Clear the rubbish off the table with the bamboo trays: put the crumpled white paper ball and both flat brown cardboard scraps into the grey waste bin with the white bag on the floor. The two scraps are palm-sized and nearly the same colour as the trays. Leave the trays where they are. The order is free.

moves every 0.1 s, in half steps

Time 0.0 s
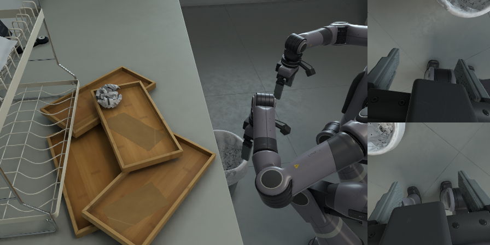C544 R603705507501600500561499579094e660663548 L562715437500600500561500579094e558667366

L500500500500500500488
L494486497501500502500
L486466491503500505500
L476438485506500511500
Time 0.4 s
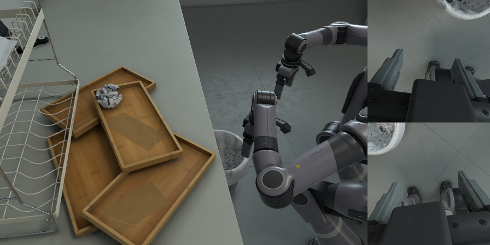C544 R603705507501600500561500579094e660663548 L560709436497600502561501579082e558665365

L467416479508500516500
L463402477509502518500
L462400475509502518500
L464400474509500518500
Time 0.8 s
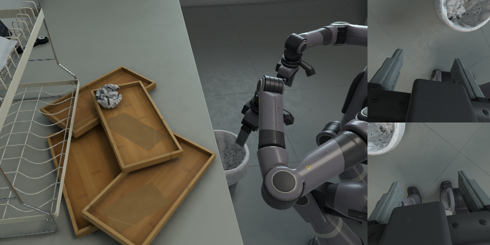C544 R603705507501600500561500579094e660663548 L552688431483598509562503579082e558655357

L465398476510500519500
L466398477512500519500
L466396477512502519500
L466396477513502520500
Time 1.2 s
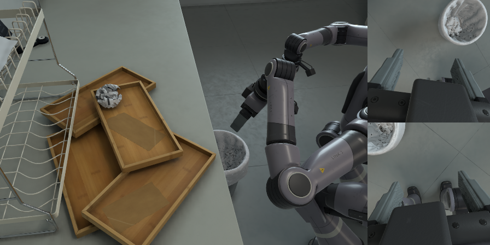C544 R603705507501600500561500579094e660663548 L544664425469593518562505578082e559646352

L467396479513500520500
L465398476515500519500
L458400472515500519500
L448410466511500517500
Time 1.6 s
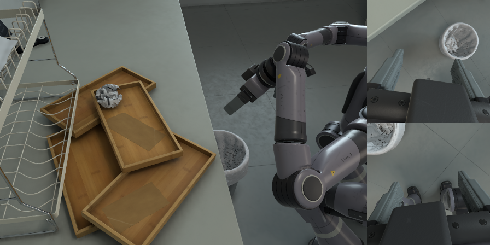C544 R603705507501600500561500579094e660663548 L536642419456585528561506579082e561641348

L435420462507500514500
L425434456506500511500
L418446451505500509500
L412460449
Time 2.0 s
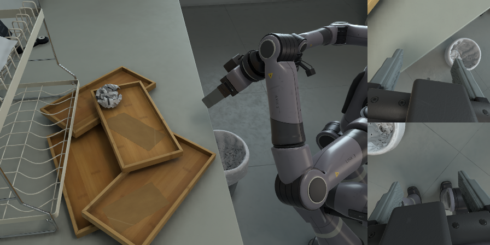C544 R603705507501600500561500579094e660663548 L522629411451581532561507579082e562639347

L409470446
Re500500500 L407480447498498501500e490492515
L407488447497498499500e487486523
L402492447496498497500
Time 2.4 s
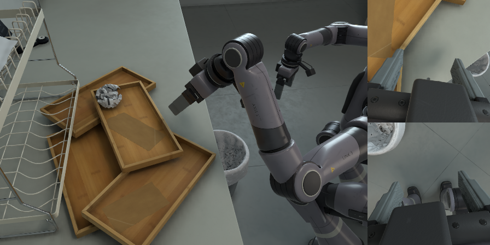C544 R603705507501600500561500579094e660663548 L499624397451582531561506579082e560637350

L402498447495498498500
L405500448494498497500
L408502449494498497500
L424502458495498498500
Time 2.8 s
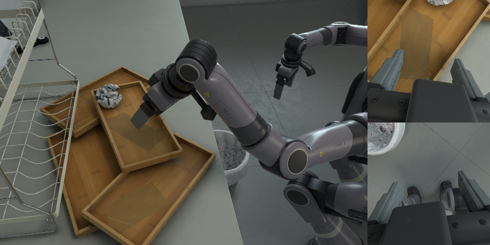C544 R603705507501600500561500579094e660663548 L481624387454584529561507579082e554631361

L446500470496498500500
L467500484496498500500
L486500494
hold
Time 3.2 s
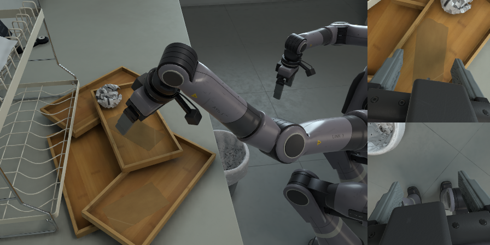C544 R603705507501600500561499579094e660663548 L473624382455585527561508579082e553624367

hold
hold
L498502501
L499506503
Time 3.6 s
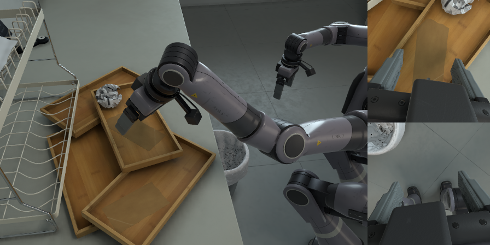C544 R603705507501600500561500579094e660663548 L473624382454585526561508579082e553625367

L497508504
L497508504
L497510504
L497510504
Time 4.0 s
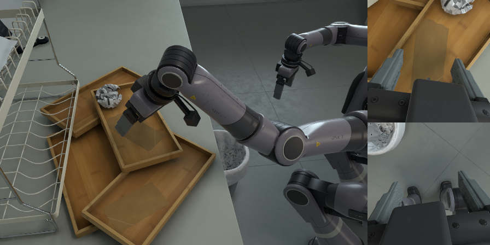C544 R603705507501600500561500579094e660663548 L472626383454585526560508579082e553626367

L497510504
L497508504
L497510504
L497508504
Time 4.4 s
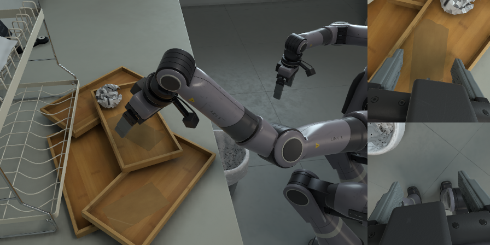C544 R603705507501600500561500579094e660663548 L472628384454585526560508579082e552628366

L497508504
L497510504
L499510503
L501510502
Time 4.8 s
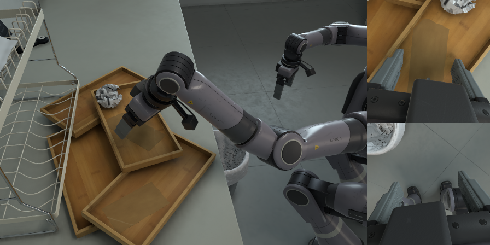C544 R603705507501600500561500579094e660663548 L472630385454585526560508579082e552629366

L500510500
L498510501
L500508500
L500510500
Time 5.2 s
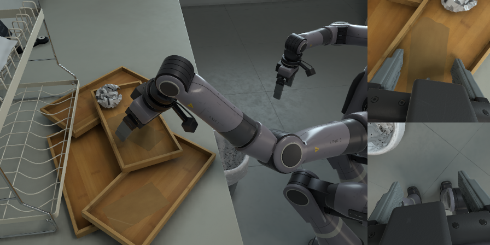C544 R603705507501600500561500579094e660663548 L471632385454585526560508579082e553631365

L500510500
L500508500
L500508500
L500500500
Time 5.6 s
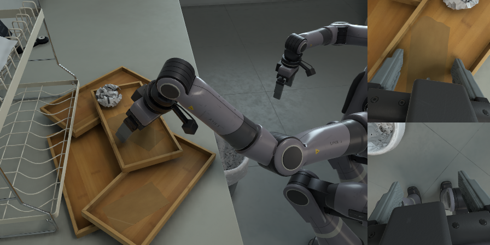C544 R603705507501600500561500579094e660663548 L472633385454585526560508579082e553632364

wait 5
L500502500
hold
hold
L500502500502500499460
L500502500502500499460
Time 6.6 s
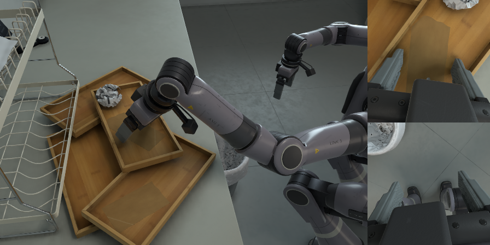C544 R603705507501600500561500579094e660663548 L472633385454585527560508579082e553632364

L499502498500500500460
hold
L498502501500500500490
L499502503502500499490
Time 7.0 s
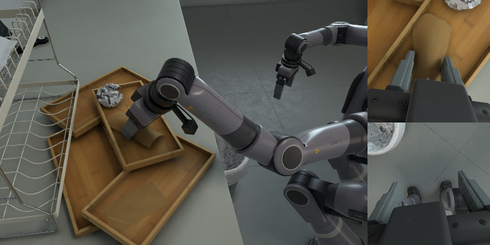C544 R603705507501600500561500579094e660663548 L471633384454585526560508579047e553632364

L499502503502500499490
L500502500499500498490
L500502500499500498490
hold
